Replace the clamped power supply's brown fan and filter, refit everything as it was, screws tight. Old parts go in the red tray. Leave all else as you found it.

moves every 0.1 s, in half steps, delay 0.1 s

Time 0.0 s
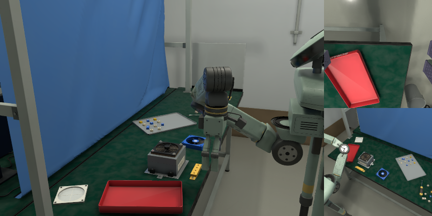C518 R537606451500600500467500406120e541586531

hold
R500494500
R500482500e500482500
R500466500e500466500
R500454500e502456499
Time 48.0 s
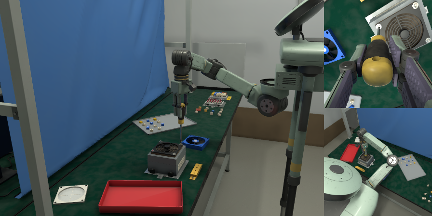C518 R520610573500600500438500421030e565577647

R498504501500380500500e497504499
R498504501500380500500e502496499
R498504501500380500500
R497504499500380500500e496508499
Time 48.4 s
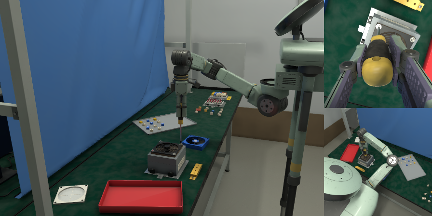C518 R519610573500600500521500402030e564577647

R497504499500384500500e497502497
R497504499500426500500
R500504500500474500500
hold
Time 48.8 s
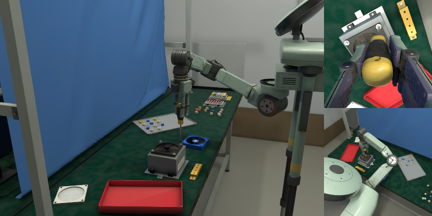C518 R519610573500600500569500427030e564578646

hold
R498496501
R500492500502506499500
R500490500502548499500
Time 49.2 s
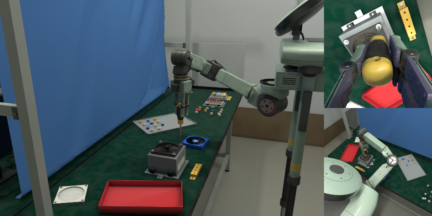C518 R519609573500600500567500426030e564577646

R502496499500594500500
R503498501500618500500
R503500501500618500500e530452501
R500498500500620500500e519470500
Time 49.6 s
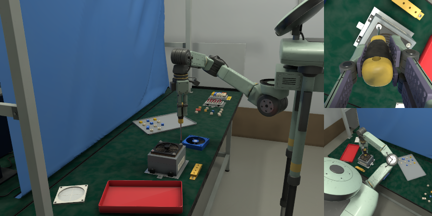C518 R519609574501600500496500400030e569569646

R502498499501618502500e506490500
R502500499500618500500e501502502
R502500499500622500500e499504503
R502500499498622501500e503498501
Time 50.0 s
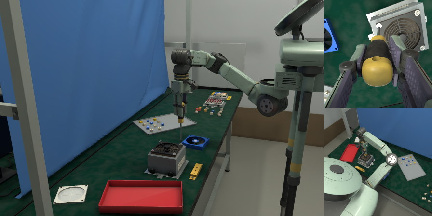C518 R520609573500600500421500439030e569568646

R501500497500620500500e500500500
R501500497500618500500e496504499
R499498498500620500500e497500499
R499500498500622500500e497502499
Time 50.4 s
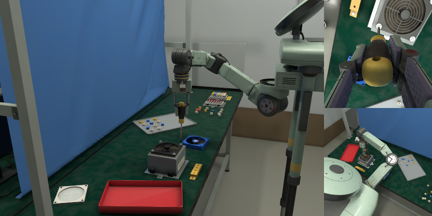C518 R520609573500600500403500523030e569568646

R499500498500622500500e501496497
R499500498500618500500e499500498
R497498499500618500500e496506499
R497498499500620500500e499500498
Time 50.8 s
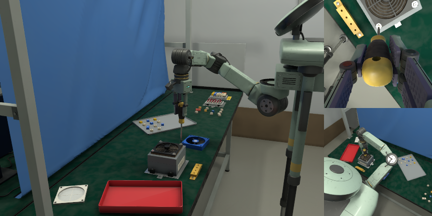C518 R520609573500600500457500590030e569568646

R498500501500620500500e499500498
R498500501500620500500e502496499
R498500501500620500500e500500500
R498500501500620500500e500498500
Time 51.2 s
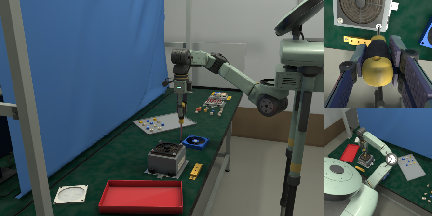C518 R519609573500600500544500590030e569568645

R500500500500610500500e500500500
R500506500500568500500
R500510500500518500500
R500508500500454500500
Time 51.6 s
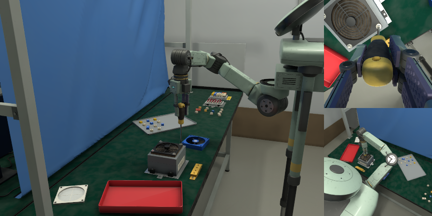C518 R519610573500600500582500557030e569568646

R502504499500406500500
R502504499500384500500e482534502
R502504499500378500500
R500504500500380500500
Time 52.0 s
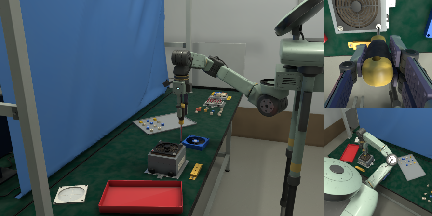C518 R519610572500600500520500598030e565575646

R500504500500378500500e492516501
R501504502500380500500e503498501
R503504501500376500500e503500503
R501504502500378500500e501502502
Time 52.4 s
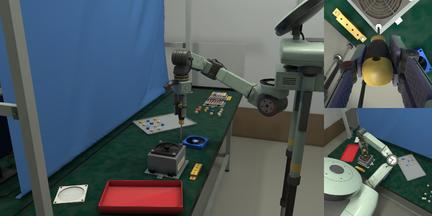C518 R520610573500600500437500578030e565576646

R501504502500376500500e498504501
R501504502500380500500e503498501
R501504502500378500500e498504501
R499504503500378500500e501502502
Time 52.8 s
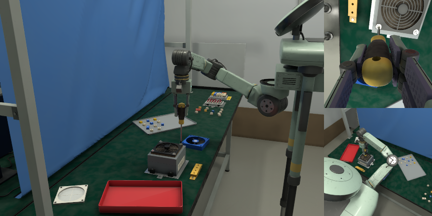C518 R520610573500600500400500499030e565577646

R499504503500380500500e498504501
R499504503500376500500e503496501
R499504503500378500500
R498504501500376500500e500500500
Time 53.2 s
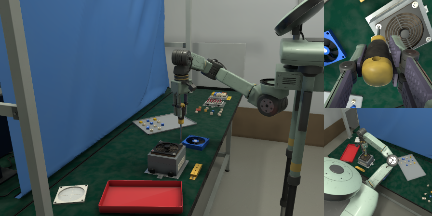C518 R520610573500600500437500422030e564577647

R498504501502378499500e501496497
R498504501500378500500e502496499
R498504501500380500500e497504499
R498504501500378500500e497502499
